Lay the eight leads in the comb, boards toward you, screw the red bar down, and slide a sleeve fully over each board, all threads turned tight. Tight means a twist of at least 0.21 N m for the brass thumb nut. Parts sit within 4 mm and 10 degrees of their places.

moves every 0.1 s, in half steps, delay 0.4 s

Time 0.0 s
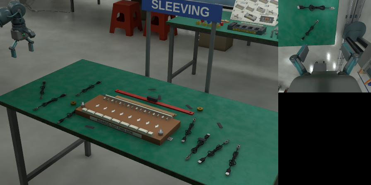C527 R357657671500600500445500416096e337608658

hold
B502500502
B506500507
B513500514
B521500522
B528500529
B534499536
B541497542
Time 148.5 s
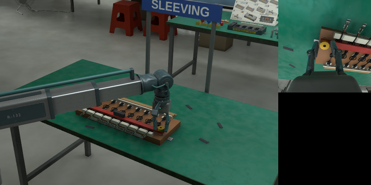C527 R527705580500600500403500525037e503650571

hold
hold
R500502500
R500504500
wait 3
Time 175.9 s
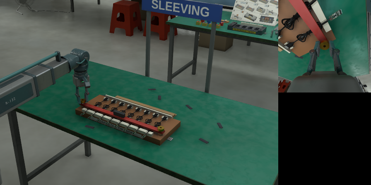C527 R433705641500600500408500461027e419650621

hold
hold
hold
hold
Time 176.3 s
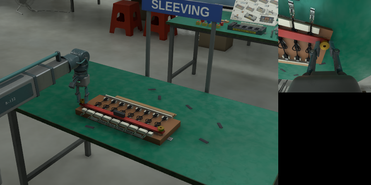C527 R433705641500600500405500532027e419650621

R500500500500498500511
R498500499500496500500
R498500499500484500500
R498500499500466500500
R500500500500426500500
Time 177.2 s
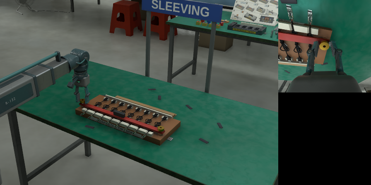C527 R433705641500600500406500533038e419650621

R500500500500334500500
R500500500500334500500
R500500500500334500500
R500500500500336500500
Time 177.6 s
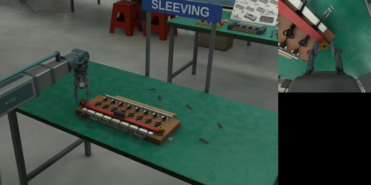C527 R433705641500600500406500467038e419650621

R500500500500334500500
R500500500500334500500
R502500501500334500500
R502500501500334500500
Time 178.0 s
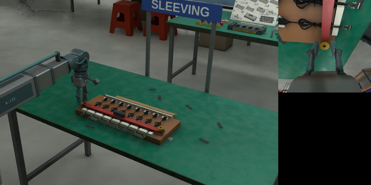C527 R433705641500600500467500406038e419650621

R500500500500334500500
R500500500500334500500
R500500500500336500500
R500500500500336500500
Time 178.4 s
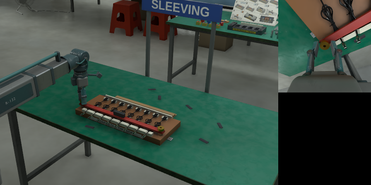C527 R433705641500600500553500415038e419650621

R500500500500334500500
R500500500500334500500
R500500500501334498500
R500500500501334498500
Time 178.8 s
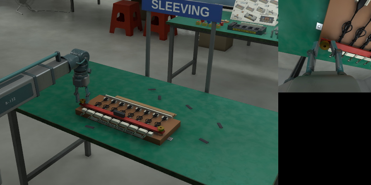C527 R433705641500600500599500488038e419650621

R500500500501334498500
R500500500500334500500
R500500500498342499500
R500500500500384500500
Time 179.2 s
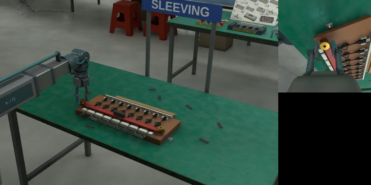C527 R433705641500600500572500570038e419650621

R500500500500432500500
hold
hold
hold
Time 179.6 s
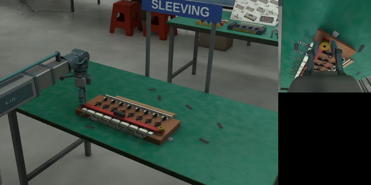C527 R433705641500600500491500600038e419650621

hold
R500500500500502500481
R500500500500506500500
R500500500500516500500
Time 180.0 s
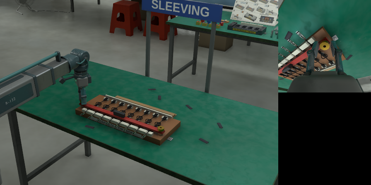C527 R433705641500600500462500593038e419650621

R500500500500534500500
R500500500500574500500
R500500500500614500500
R500500500500644500500
R500500500500658500500
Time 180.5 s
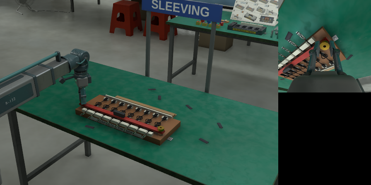C527 R433705641500600500465500594027e419650621

R500500500500664500500
R500500500500664500500
R500500500500666500490
R500500500500666500500
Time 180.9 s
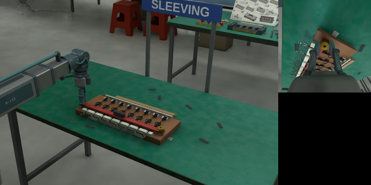C527 R433705641500600500514500599027e419650621

R500500500500666500500
R500500500500666500500
R500500500500666500500
R500500500500666500500
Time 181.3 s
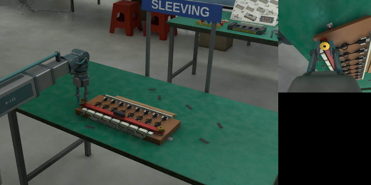C527 R433705641500600500585500552027e419650621

R500500500500666500500
R500500500500666500500
R500500500500666500500
R500500500502666501500
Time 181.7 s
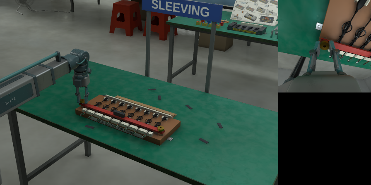C527 R433705641500600500594500466027e419650621

R500500500502666501500
R500500500500666500500
R500500500500666500500
R500500500500666500500
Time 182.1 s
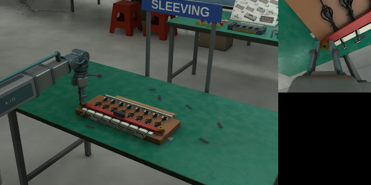C527 R433705641500600500533500405027e419650621

R500500500500666500500
R500500500500666500500
R500500500500666500500
R500500500500658500500
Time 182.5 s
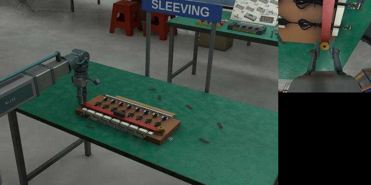C527 R433705641500600500447500415027e419650621

R500500500500616500500
R500500500500568500500
hold
hold
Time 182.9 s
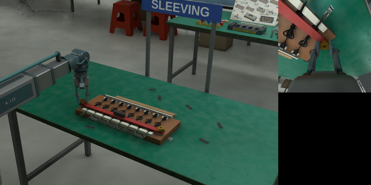C527 R433705641500600500401500489027e419650621

hold
hold
R500500500500498500511
R500500500500496500500
